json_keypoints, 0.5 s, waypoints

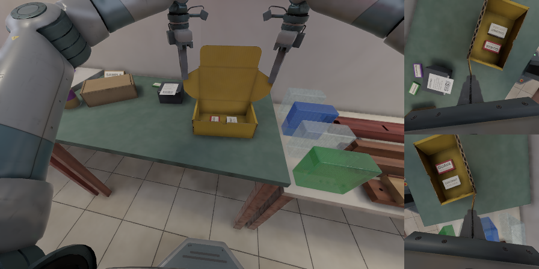R 712 -216 217, 3 1 -100, 89 -46 3, 2. L 711 140 215, 3 -1 -100, -89 -46 -2, 2. Base. Head 6 46. Camera 129 8 471, 69 7 -72, 10 -100 0
{"right": {"points": [708.5, -217.2, 336.5, 702.6, -211.3, 216.3, 722.2, -221.4, 216.8]}, "left": {"points": [707.8, 141.0, 335.3, 701.7, 134.6, 215.2, 721.3, 144.7, 215.7]}, "base": [0.0, 0.0, 0.000], "head": [0.100, 0.800]}

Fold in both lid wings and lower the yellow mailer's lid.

{"right": {"points": [680.8, -172.4, 322.6, 678.9, -163.1, 202.5, 683.1, -182.7, 202.6]}, "left": {"points": [680.1, 96.3, 321.5, 678.4, 86.3, 201.5, 682.5, 105.9, 201.5]}, "base": [0.2, 0.4, 0.000], "head": [0.099, 0.800]}
